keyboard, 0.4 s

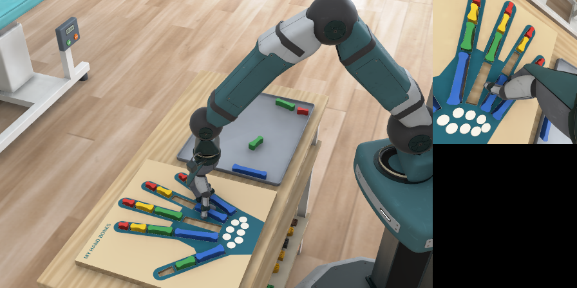R -9 976 940, 45 80 -40, -60 60 52, 0, tips 57 41 118, 20 45 120, 5 41 64. Base. Camera 1001, 0 64 77, 100 0 0

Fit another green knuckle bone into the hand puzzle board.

> d2 r16 w3 e1
